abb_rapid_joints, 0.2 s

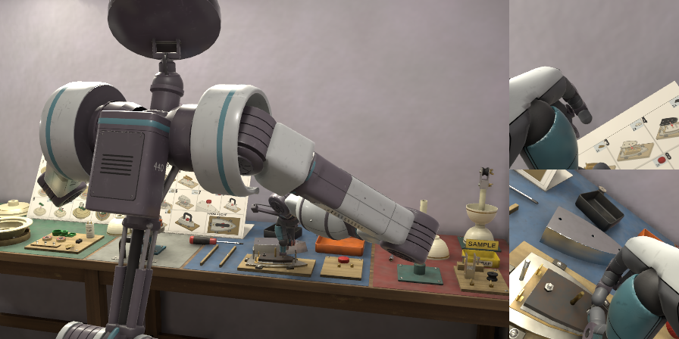R joints 63 46 -67 117 26 -73 60, 636 -117 45, -1 0 -100, 99 13 -1, 0, tips 24 45 133, 27 70 135, 9 55 84. L joints 68 44 -32 106 26 -76 40, 845 301 343, 36 5 -93, -93 -10 -36, 39, tips 22 -17 145, 22 -99 147, 9 -54 92. Torso joints 505. Base. Camera -988 -625 677, 92 35 -20, 36 -93 0
T_ROB_R: MoveAbsJ [63.1,46.4,-66.6,117.5,26.3,-73.1,60.3], vmax, fine, tool0;
T_ROB_R: g_MoveTo 0.0;
T_ROB_R: Set_thumb [24.3,45.2,133.1];
T_ROB_R: Set_index [27.3,69.6,135.4];
T_ROB_R: Set_middle [9.0,54.8,84.0];
T_ROB_L: MoveAbsJ [67.9,43.6,-32.3,105.8,25.9,-76.3,40.1], vmax, fine, tool0;
T_ROB_L: g_MoveTo 38.8;
T_ROB_L: Set_thumb [21.9,-17.4,145.1];
T_ROB_L: Set_index [21.9,-99.1,146.6];
T_ROB_L: Set_middle [8.8,-54.0,92.5];
Set_torso [505.4];
Set_base [0.0,0.0,0.0];

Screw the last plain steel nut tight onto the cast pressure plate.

T_ROB_R: MoveAbsJ [62.9,46.4,-66.6,117.3,26.1,-72.9,60.3], vmax, fine, tool0;
T_ROB_R: Set_thumb [24.8,48.0,132.0];
T_ROB_R: Set_index [28.2,67.0,134.1];
T_ROB_R: Set_middle [8.9,54.8,83.9];
T_ROB_L: g_MoveTo 39.3;
T_ROB_L: Set_thumb [22.3,-17.6,145.6];
T_ROB_L: Set_index [21.5,-98.5,146.9];
T_ROB_L: Set_middle [8.8,-54.2,92.4];
Set_base [-0.1,0.0,0.0];
